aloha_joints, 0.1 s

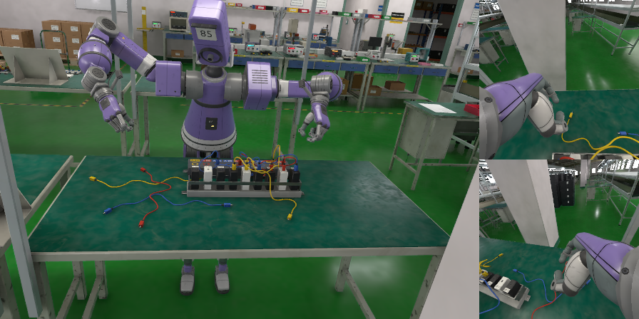R joints 40 130 -31 122 2 29 153, 406 -290 267, -5 63 -77, 100 3 -3, 9, tips 17 30 107, 18 64 108, 6 44 74, -10 40 66. L joints -20 91 64 121 88 -65 62, 466 306 268, 6 -46 -89, -95 -30 8, 11, tips 17 -29 106, 18 -65 108, 7 -44 74, -10 -40 66. Torso joints 414. Base. Camera 1596 -89 692, -90 14 -40, 12 99 7
[-0.341, 1.586, 1.116, 2.111, 1.536, -1.133, 1.074, 0.11, 0.017, -0.029, 0.106, 0.018, -0.065, 0.108, 0.007, -0.044, 0.074, -0.010, -0.040, 0.066, 0.690, 2.264, -0.536, 2.129, 0.027, 0.511, 2.667, 0.09, 0.017, 0.030, 0.107, 0.018, 0.064, 0.108, 0.006, 0.044, 0.074, -0.010, 0.040, 0.066, 0.414, 0.000, 0.000, 0.000]

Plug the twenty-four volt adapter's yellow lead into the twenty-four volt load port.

[-0.348, 1.626, 1.102, 2.119, 1.465, -1.148, 1.191, 0.11, 0.017, -0.029, 0.106, 0.017, -0.065, 0.108, 0.007, -0.044, 0.074, -0.010, -0.040, 0.065, 0.690, 2.264, -0.536, 2.129, 0.027, 0.511, 2.667, 0.09, 0.018, 0.030, 0.107, 0.018, 0.064, 0.108, 0.006, 0.043, 0.073, -0.010, 0.040, 0.066, 0.414, 0.000, 0.000, 0.000]
